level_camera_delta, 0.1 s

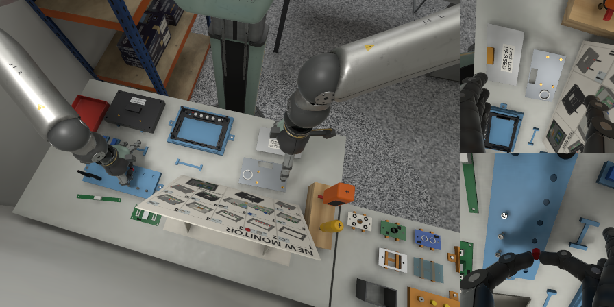R -350 734 220, -1 100 7, -9 -7 99, 6, tips 0 -14 129, 23 90 138, 0 10 130, -23 91 139. L 141 603 230, 1 100 1, -7 1 -100, 126, tips 0 76 145, 23 -74 147, 0 -74 147, -23 -74 147. Base. Camera 789, -2 94 35, 100 2 0

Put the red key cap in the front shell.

R519480525500500500494t500502499i500500500m500497498r500504496 L500500500500500500500 B500500500
